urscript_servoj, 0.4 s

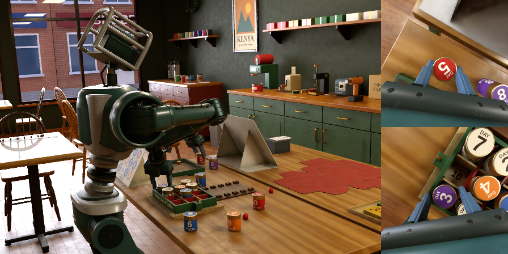R joints 89 -10 -119 115 -124 63 93, 241 111 63, 22 23 -95, 72 -70 0, 60. L joints 74 40 -99 24 -76 45 -2, 642 544 55, 42 12 -90, 27 -96 0, 46. Torso joints 433. Base. Camera -385 -1510 621, 42 89 -18, 90 -44 -4
servoj([1.5597, -0.1830, -2.0809, 2.0154, -2.1714, 1.1073, 1.6151]) # right
rq_move(115) # right
servoj([1.2879, 0.6978, -1.7230, 0.4111, -1.3334, 0.7896, -0.0374]) # left
rq_move(149) # left
set_torso([0.433])
set_base([0.000, 0.000, 0.0000])

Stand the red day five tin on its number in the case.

servoj([1.6780, -0.0721, -1.9964, 2.1170, -2.0568, 1.0736, 1.4347]) # right
rq_move(101) # right
servoj([1.4419, 0.8956, -1.8225, 0.8546, -1.4867, 0.8149, 0.2002]) # left
rq_move(158) # left
